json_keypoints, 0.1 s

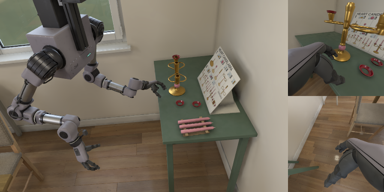R 240 -297 70, 36 55 -75, 26 -83 -49, 96, tips 15 -12 123, 26 105 124, 5 106 125, -16 106 122, -40 102 103. L 401 333 59, 69 1 -73, -9 -99 -9, 70, tips 15 -4 124, 24 -89 125, 5 -89 125, -11 -40 66, -27 -38 59. Base. Camera 827 -849 1033, -34 71 -62, 93 36 -10
{"right": {"points": [196.8, -363.4, 160.5, 224.7, -249.0, 98.1, 254.8, -345.9, 41.8], "thumb": [15.0, -12.1, 123.1], "index": [25.9, 105.4, 124.4], "middle": [5.0, 106.4, 125.3], "ring": [-16.1, 106.2, 121.7], "little": [-39.7, 102.0, 103.2]}, "left": {"points": [318.4, 332.3, 145.9, 396.8, 288.8, 54.3, 404.6, 377.9, 62.8], "thumb": [14.8, -4.5, 124.5], "index": [24.4, -89.3, 125.2], "middle": [5.0, -89.3, 125.2], "ring": [-11.3, -39.9, 65.8], "little": [-27.1, -37.7, 59.1]}, "base": [0.0, 0.0, 0.000]}

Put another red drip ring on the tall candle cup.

{"right": {"points": [199.0, -362.7, 160.7, 227.0, -248.4, 98.2, 257.1, -345.3, 42.0], "thumb": [15.0, -12.0, 123.1], "ring": [-16.1, 106.2, 121.8]}, "left": {"points": [320.2, 332.8, 146.6, 398.5, 288.9, 55.0, 406.4, 378.5, 63.4], "thumb": [14.7, -4.6, 124.5], "index": [24.3, -88.9, 125.2], "middle": [5.0, -89.9, 125.3], "ring": [-11.4, -39.9, 65.6], "little": [-27.4, -37.8, 58.6]}, "base": [45.0, 16.9, -0.080]}
